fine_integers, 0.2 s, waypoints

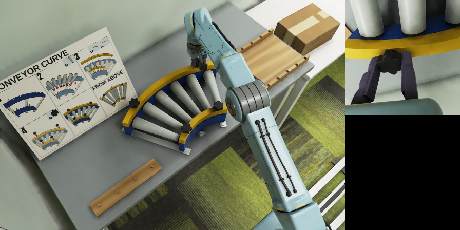R 734 -204 111, 0 0 -100, 24 97 0, 31. Base. Camera 194 335 993, 40 -32 -86, -62 -78 0
73370,-20400,11063,-3779,-31178,59,3143,0,0,0

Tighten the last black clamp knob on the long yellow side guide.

73934,-20691,11061,-10393,-29625,47,0,14,-68,-1
